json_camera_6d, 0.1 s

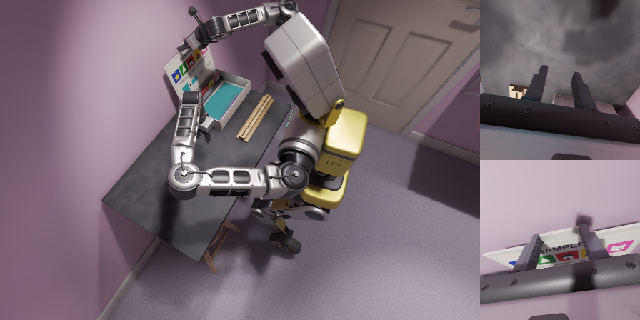R -234 -493 1030, -69 -6 72, 49 -77 41, 60. L -149 -92 977, 4 49 87, -87 -41 27, 38. Base. Camera 933, -4 -49 -87
{"right": {"position": [-0.234, -0.493, 1.030], "rotation": [-0.529, -0.635, -0.563, 0.488, -0.771, 0.410], "gripper": 0.060}, "left": {"position": [-0.149, -0.092, 0.977], "rotation": [-0.490, 0.769, -0.411, -0.871, -0.412, 0.268], "gripper": 0.038}, "base": [0.000, 0.000, 0.000]}

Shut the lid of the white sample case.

{"right": {"position": [-0.212, -0.484, 1.022], "rotation": [-0.543, -0.636, -0.548, 0.488, -0.770, 0.411], "gripper": 0.057}, "left": {"position": [-0.149, -0.092, 0.977], "rotation": [-0.490, 0.769, -0.411, -0.871, -0.412, 0.268], "gripper": 0.038}, "base": [0.000, 0.000, 0.000]}
